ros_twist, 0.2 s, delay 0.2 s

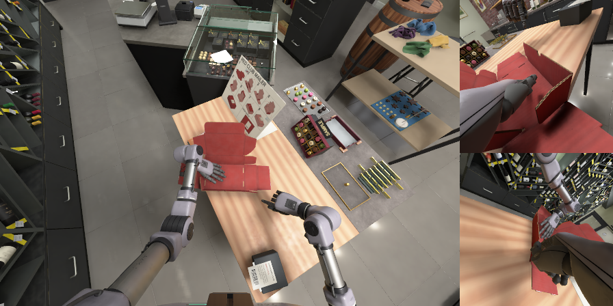R 293 -220 980, 22 1 -98, 37 93 9, 0, tips 40 84 93, 27 112 121, 5 40 80, -11 40 87, -28 45 88. L 447 138 885, -14 14 -98, 12 98 13, 29, tips 55 -104 74, 30 -141 100, 5 -154 101, -20 -144 98, -44 -122 85. Base. Head 0 66. Camera 220 0 1729, 41 0 -91, 0 -100 0

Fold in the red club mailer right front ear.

right_twist: {linear: {x: 0.003, y: 0.012, z: -0.025}, angular: {x: -0.02, y: -0.07, z: -0.02}}
right_gripper: {position: 0.000}
right_thumb: {thumb_x: -0.001, thumb_y: -0.012, thumb_z: 0.008}
right_index: {index_x: -0.001, index_y: 0.011, index_z: -0.004}
right_middle: {middle_x: 0.000, middle_y: 0.003, middle_z: -0.011}
right_ring: {ring_x: 0.001, ring_y: 0.008, ring_z: -0.017}
right_little: {little_x: 0.002, little_y: 0.003, little_z: -0.012}
left_twist: {linear: {x: 0.000, y: 0.000, z: 0.000}, angular: {x: 0.00, y: 0.00, z: 0.00}}
left_gripper: {position: 0.014}
left_thumb: {thumb_x: 0.000, thumb_y: 0.000, thumb_z: 0.000}
left_index: {index_x: 0.000, index_y: 0.000, index_z: 0.000}
left_middle: {middle_x: 0.000, middle_y: 0.005, middle_z: 0.001}
left_ring: {ring_x: 0.000, ring_y: 0.000, ring_z: 0.000}
left_little: {little_x: 0.000, little_y: 0.000, little_z: 0.000}
cmd_vel: {linear: {x: 0.000, y: 0.000}, angular: {z: 0.00}}
head: {pan: 0.00, tilt: 0.00}
